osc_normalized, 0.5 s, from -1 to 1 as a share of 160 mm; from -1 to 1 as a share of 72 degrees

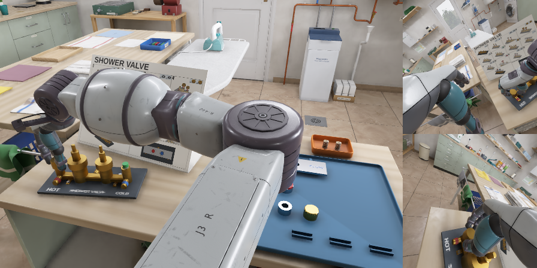R 726 191 71, 0 0 -100, 54 84 0, 30, tips 21 33 153, 34 83 155, 9 83 154. L 673 349 314, 0 0 -100, -100 0 0, 119, tips 21 14 152, 30 -130 154, 6 -130 154. Camera 165 -341 547, 84 19 -51, 22 -98 -1

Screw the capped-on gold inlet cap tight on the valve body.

[0.001, 0.000, 0.003, -0.001, -0.006, -0.115, 0.62, 0.006, 0.037, -0.007, -0.005, -0.040, -0.004, 0.000, -0.023, -0.002, 0.000, 0.000, 0.000, 0.000, 0.000, 0.000, -1.00, 0.000, 0.000, 0.000, 0.000, 0.000, 0.000, 0.000, 0.000, 0.000]
